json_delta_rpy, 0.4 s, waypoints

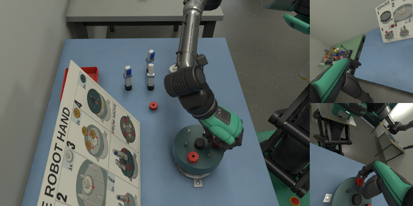R 495 -137 111, 1 0 -100, -54 84 0, 16, tips 14 29 124, 26 61 126, 6 61 126, -10 42 56, -22 42 50. L 542 178 242, 0 0 -100, -100 0 0, 96, tips 15 12 123, 21 -106 124, 4 -106 125, -12 -107 122, -28 -104 102. Base. Camera 849 8 686, -42 -46 -78, -75 66 2

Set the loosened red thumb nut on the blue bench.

{"right": {"position": {"x": 0.7, "y": -2.1, "z": 2.6}, "rotation": {"roll": -0.3, "pitch": 0.2, "yaw": 38.9}, "grip": 0.02, "thumb": {"thumb_x": 3.7, "thumb_y": 22.6, "thumb_z": -7.8}, "index": {"index_x": -5.0, "index_y": -16.3, "index_z": -7.0}, "middle": {"middle_x": -0.7, "middle_y": -13.1, "middle_z": -5.8}, "ring": {"ring_x": 0.0, "ring_y": 1.0, "ring_z": 0.0}, "little": {"little_x": 0.4, "little_y": 0.0, "little_z": -0.1}}, "left": {"position": {"x": 0.1, "y": -0.6, "z": 0.0}}, "base": {"forward": 0.1, "left": 0.0, "turn_left": 0.0}}
